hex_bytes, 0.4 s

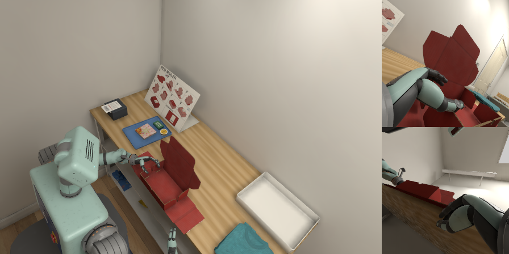R 46 1259 511, 6 22 97, 1 -98 22, 5, tips 13 31 104, 17 48 105, 3 48 105. L -87 1135 791, 61 11 -79, -79 19 -58, 56, tips 22 -8 105, 18 -75 106, 4 -77 105. Base. Camera 2012, 8 70 71, 99 -11 0

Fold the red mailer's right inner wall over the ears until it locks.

7C2808838800800800F0C80080080080080080080080080080B7FE7FE80080080041280580F7FD800800800800800800800800800
